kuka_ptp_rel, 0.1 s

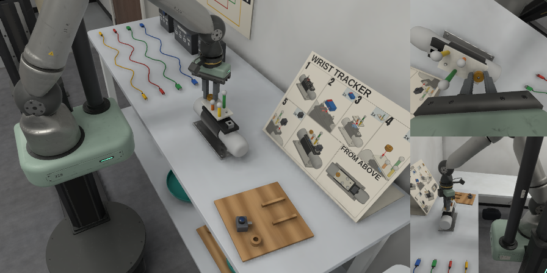R joints -72 24 9 108 -5 48 141, 125 476 137, 0 0 -100, -84 -55 0, 23. Torso joints 472. Base. Camera 902 42 776, -65 35 -68, 47 88 0

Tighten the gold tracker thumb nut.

PTP_REL {A1 -0.04, A2 -0.01, A3 -0.03, A4 0.01, A5 0.00, A6 -0.01, A7 0.20}
GRIP(0.0)
